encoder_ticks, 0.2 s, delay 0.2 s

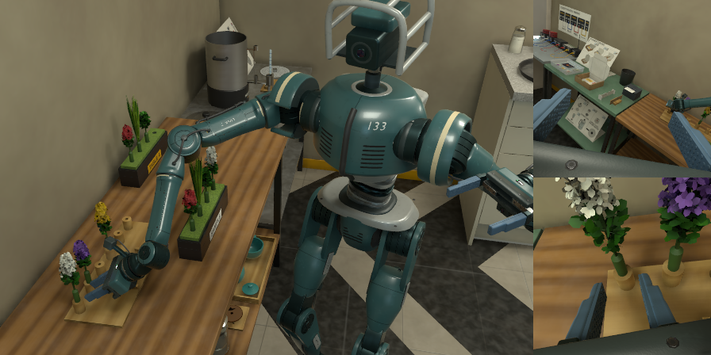R joints 80 34 -123 60 -142 63 120, 632 -452 86, 45 -68 -57, -84 -54 -1, 38. L joints -35 43 81 140 -59 61 -18, 298 339 470, 82 -56 -11, -56 -83 4, 110. Torso joints 447. Base. Camera 1188 451 1080, -69 -46 -56, -55 83 0
2958,2436,645,2731,434,2760,3408,38,1652,2542,2975,3642,1378,2748,1840,110,447,0,0,2048

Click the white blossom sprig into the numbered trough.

2923,2400,648,2623,446,2720,3372,38,1652,2541,2975,3642,1379,2748,1840,110,447,0,0,2048
